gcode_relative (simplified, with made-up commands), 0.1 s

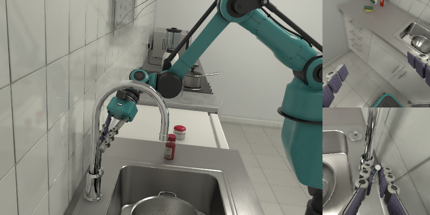R 317 -827 143, 73 -26 -63, -32 -95 2, 10. L 415 60 305, 51 -65 -56, -57 -75 34, 116. Camera 1165 -567 578, -94 -10 -32, -14 99 10

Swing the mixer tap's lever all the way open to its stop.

T1 G91 G1 X-0.3 Y5.4 Z-0.9 A-2.7 B1.2 C2.1 S0.0
T2 G91 G1 X0.0 Y0.7 Z0.0
